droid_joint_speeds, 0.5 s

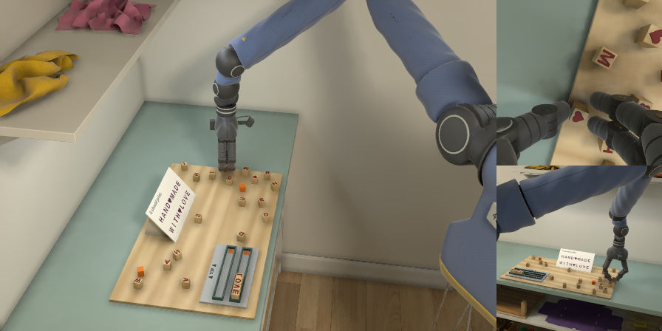R joints 14 115 -50 101 -50 19 25, 394 -884 840, 2 2 -100, 36 93 3, 19, tips 0 -21 177, 15 20 178, -15 21 178. Torso joints 620. Base. Camera 1017 576 1920, -36 -74 -57, -90 43 1

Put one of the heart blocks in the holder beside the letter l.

[0.00, -0.01, 0.00, -0.01, 0.01, -0.01, 0.00, 1.00, 0.000, 0.005, -0.001, 0.000, -0.009, 0.001, 0.000, -0.005, -0.001, 0.000, 0.000, 0.000, 0.000]
